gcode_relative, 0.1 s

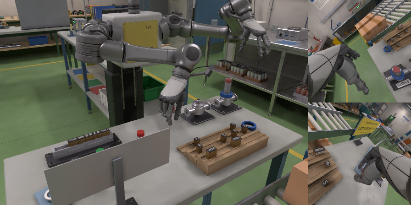R 691 -216 126, -1 0 -100, 32 -95 0, 12, tips 15 30 134, 16 71 135, 7 47 80, -11 44 71. L 599 312 272, 0 0 -100, -100 0 0, 104, tips 9 10 133, 25 -112 135, 7 -113 135, -11 -113 131. Base. Camera 1262 -680 548, -75 50 -44, 56 83 -1

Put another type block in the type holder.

T1 G91 G1 X10.6 Y17.8 Z-2.5 A-0.1 B0.2 C-4.1 S12.5
